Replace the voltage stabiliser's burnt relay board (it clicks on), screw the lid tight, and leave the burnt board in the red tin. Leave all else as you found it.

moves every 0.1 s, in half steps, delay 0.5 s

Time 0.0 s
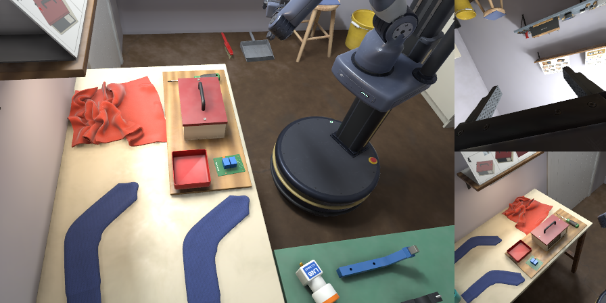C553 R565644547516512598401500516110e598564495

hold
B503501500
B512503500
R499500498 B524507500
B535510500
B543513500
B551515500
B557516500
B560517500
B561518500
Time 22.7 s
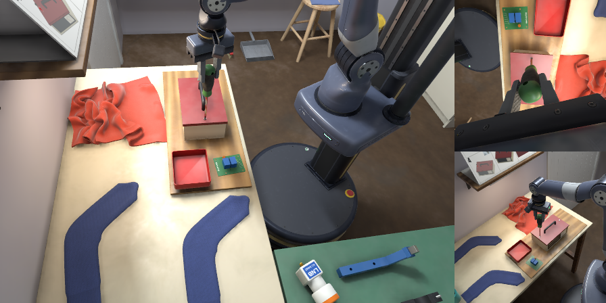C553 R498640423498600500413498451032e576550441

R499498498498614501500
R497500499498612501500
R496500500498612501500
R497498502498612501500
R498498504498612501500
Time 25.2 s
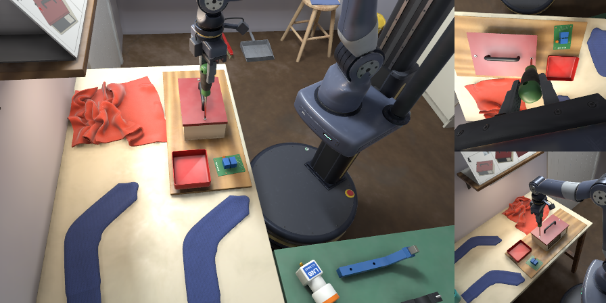C553 R497640424498600500553501415032e574551441

R499504498502386499500
R501504497502386499500
R501504497503386501500
R502504496503386501500
R503504498502386499500
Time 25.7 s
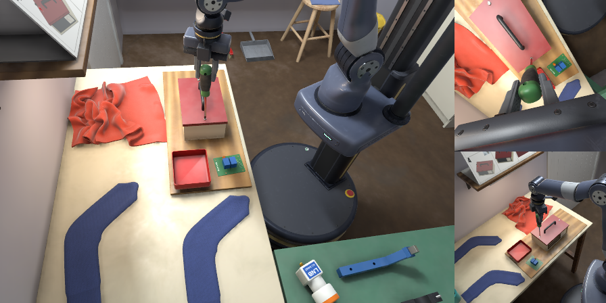C553 R496640424497600500600503503032e574551441

R503504498502384499500
R504504500502386499500
R504504500502386499500
R504504500502386499500
R505504501502386499500
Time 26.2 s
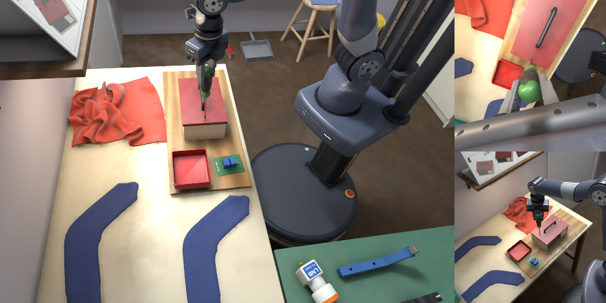C553 R496640422497600500545501589032e574551440

R504504502500386500500
R505504504500386500500
R504504502502386499500
R502504503502386499500
R503504505501384497500
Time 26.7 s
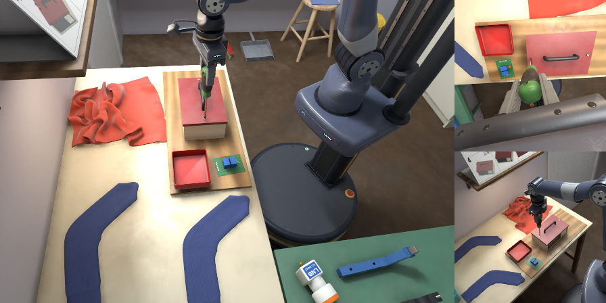C553 R497640422497600500443498582032e575550440

R501504506499394498500
R502504503500434500500
hold
hold
hold
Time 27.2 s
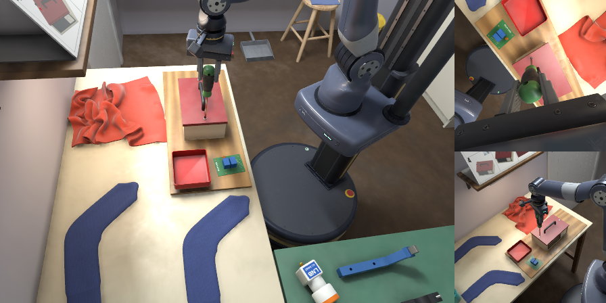C553 R498640423498600500401498487032e575550441

R501496502
R502490499500508500500
R502490499500548500500
R501494497500590500500
R498498497498610501500
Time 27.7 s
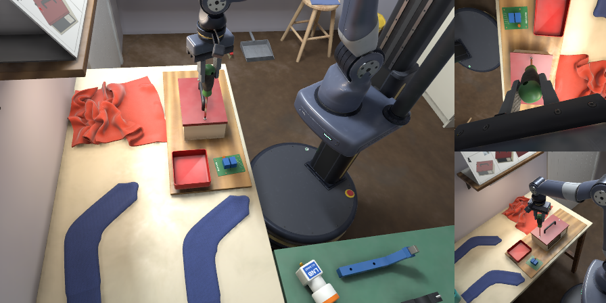C553 R498640423498600500413498450032e576550441

R498498497498612501500
R499498498498614501500
R497498499498612501500
R497500499498612501500
R497500499498614501500
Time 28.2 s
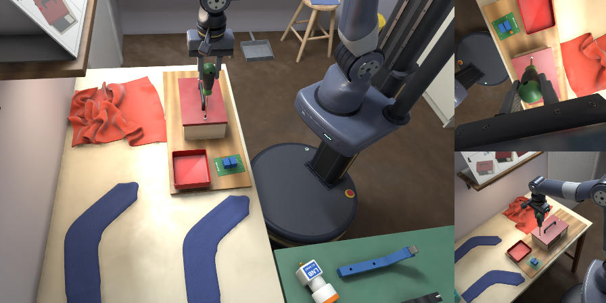C553 R498639423498600500400498504032e576550441

R497498502498614501500
R497498502498614501500
R498498504498614501500
R498498504498614501500
R499500505498614501500
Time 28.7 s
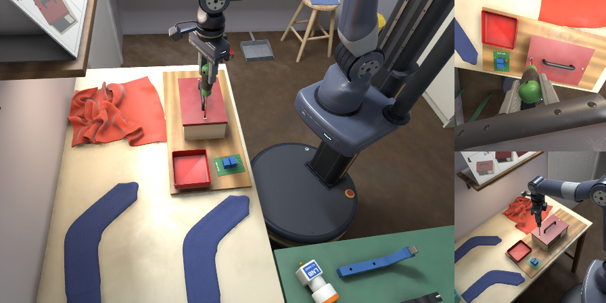C553 R497639422497600500456499590032e575550440

R500500504498614501500
R500498504498614501500
R500498504498614501500
R501498506498612501500
R503500505500612500500
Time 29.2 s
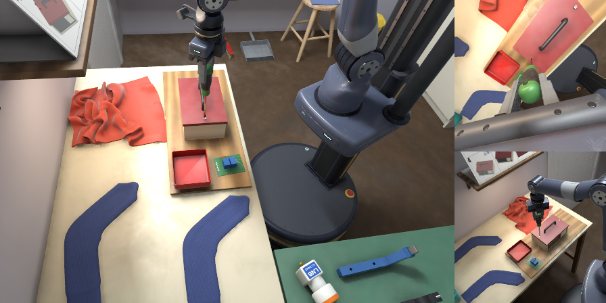C553 R496639423497600500559502581032e575550441

R505500504500614500500
R504500502498612501500
R504500502498612501500
R505502501498606501500
R505506501500566500500
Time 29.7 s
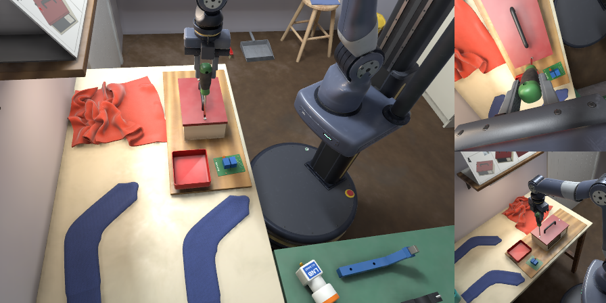C553 R496639424498600501599502486032e574551441

R501506502500514500500
R498506501500456500500
R498504501502408499500
R497502499502388499500
R497504499502386499500
